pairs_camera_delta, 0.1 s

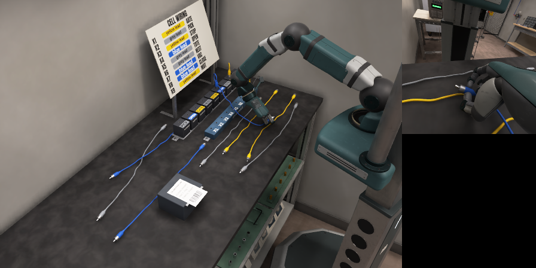R 302 -52 1664, 46 60 66, 27 61 -75, 0, tips 18 37 105, 23 59 106, 6 44 68. Base. Camera 1027, 0 -77 -63

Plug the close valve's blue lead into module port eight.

position x=+0 y=-20 z=-16 rotation rx=+0.0 ry=+0.0 rz=-0.2 thumb thumb_x=+2 thumb_y=+14 thumb_z=-9 index index_x=-2 index_y=-13 index_z=-7 middle middle_x=+0 middle_y=+0 middle_z=-3 | base forward=+0 left=+0 turn_left=+0.0
